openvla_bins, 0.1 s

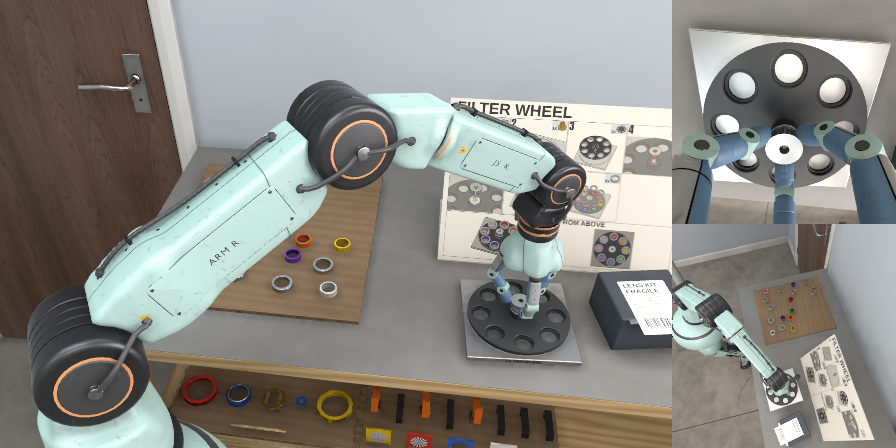R 305 127 1068, 2 78 63, 86 31 -41, 27, tips 0 -21 146, 19 10 146, -18 11 146. Base. Camera 829, -2 -78 -63

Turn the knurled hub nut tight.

128 128 128 129 159 153 22 128 128 128 128 128 128 128 128 128 128 128 128
